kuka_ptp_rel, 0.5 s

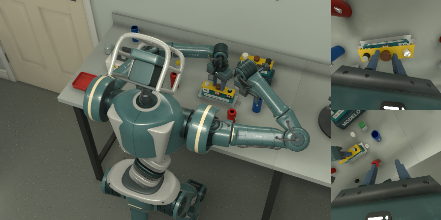R joints 85 80 -45 137 -76 114 77, 302 -323 1079, 27 -9 -96, -35 -94 0, 51. L joints 92 -14 -89 62 -88 91 -126, 443 -149 935, 0 0 -100, 36 93 0, 36. Torso joints 351. Base. Camera -885 -514 2424, 57 28 -77, 38 -92 -5

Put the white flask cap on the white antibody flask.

R: PTP_REL {A1 -3.24, A2 -7.72, A3 -5.82, A4 -4.84, A5 -8.08, A6 -2.12, A7 -19.01}
R: GRIP(42.5)
L: PTP_REL {A1 3.32, A2 5.36, A3 2.04, A4 8.51, A5 0.99, A6 1.29, A7 15.39}
L: GRIP(79.1)
SET_torso({t1 3.1})
